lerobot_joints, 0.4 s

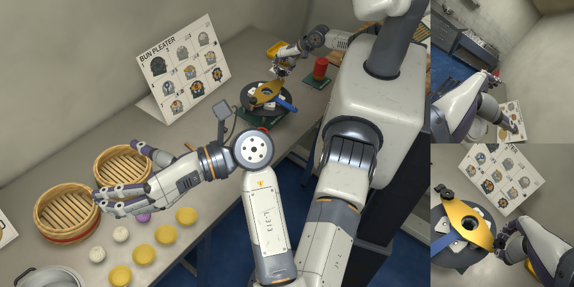R joints -47 48 37 104 65 -45 -9, 334 -563 155, 0 0 -100, 100 -9 0, 21, tips 15 28 124, 23 64 125, 6 63 125, -10 43 56, -22 42 51. L joints -2 74 46 140 36 -96 135, 438 475 667, 98 -4 -22, -3 -100 4, 96, tips 15 12 123, 21 -106 124, 4 -106 125, -13 -107 122, -28 -104 102. Torso joints 888. Base. Camera 158 839 1220, 20 -64 -74, -94 -35 4
{"right_j1.pos": -46.5, "right_j2.pos": 48.5, "right_j3.pos": 37.0, "right_j4.pos": 104.3, "right_j5.pos": 64.6, "right_j6.pos": -44.8, "right_j7.pos": -9.2, "right_grip.pos": 21, "right_thumb_x.pos": 15.1, "right_thumb_y.pos": 28.0, "right_thumb_z.pos": 124.0, "right_index_x.pos": 23.1, "right_index_y.pos": 64.3, "right_index_z.pos": 125.3, "right_middle_x.pos": 5.7, "right_middle_y.pos": 63.0, "right_middle_z.pos": 125.0, "right_ring_x.pos": -10.4, "right_ring_y.pos": 42.5, "right_ring_z.pos": 55.9, "right_little_x.pos": -21.9, "right_little_y.pos": 41.8, "right_little_z.pos": 50.9, "left_j1.pos": -1.8, "left_j2.pos": 74.1, "left_j3.pos": 45.8, "left_j4.pos": 140.0, "left_j5.pos": 35.8, "left_j6.pos": -96.0, "left_j7.pos": 134.8, "left_grip.pos": 100, "left_thumb_x.pos": 15.0, "left_thumb_y.pos": 12.0, "left_thumb_z.pos": 123.1, "left_index_x.pos": 21.1, "left_index_y.pos": -105.6, "left_index_z.pos": 124.2, "left_middle_x.pos": 4.0, "left_middle_y.pos": -106.2, "left_middle_z.pos": 125.3, "left_ring_x.pos": -12.6, "left_ring_y.pos": -106.9, "left_ring_z.pos": 121.5, "left_little_x.pos": -28.2, "left_little_y.pos": -104.4, "left_little_z.pos": 102.2, "t1.pos": 887.6, "forward.pos": 0.0, "left.pos": 0.0, "turn_left.pos": 0.0}

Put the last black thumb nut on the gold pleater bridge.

{"right_j1.pos": -46.4, "right_j2.pos": 48.3, "right_j3.pos": 36.7, "right_j4.pos": 104.1, "right_j5.pos": 64.5, "right_j6.pos": -44.5, "right_j7.pos": -9.3, "right_grip.pos": 6, "right_thumb_x.pos": 17.8, "right_thumb_y.pos": 53.8, "right_thumb_z.pos": 114.9, "right_index_x.pos": 21.2, "right_index_y.pos": 51.2, "right_index_z.pos": 120.8, "right_middle_x.pos": 5.5, "right_middle_y.pos": 49.8, "right_middle_z.pos": 119.0, "right_ring_x.pos": -10.6, "right_ring_y.pos": 42.8, "right_ring_z.pos": 55.7, "right_little_x.pos": -21.4, "right_little_y.pos": 41.8, "right_little_z.pos": 50.8, "left_j1.pos": -1.8, "left_j2.pos": 74.0, "left_j3.pos": 45.9, "left_j4.pos": 140.0, "left_j5.pos": 35.8, "left_j6.pos": -95.9, "left_j7.pos": 134.7, "left_grip.pos": 100, "left_thumb_x.pos": 15.0, "left_thumb_y.pos": 12.0, "left_thumb_z.pos": 123.1, "left_index_x.pos": 21.1, "left_index_y.pos": -105.6, "left_index_z.pos": 124.2, "left_middle_x.pos": 4.0, "left_middle_y.pos": -106.2, "left_middle_z.pos": 125.3, "left_ring_x.pos": -12.6, "left_ring_y.pos": -106.9, "left_ring_z.pos": 121.5, "left_little_x.pos": -28.2, "left_little_y.pos": -104.4, "left_little_z.pos": 102.2, "t1.pos": 887.6, "forward.pos": 0.0, "left.pos": 0.1, "turn_left.pos": 0.0}
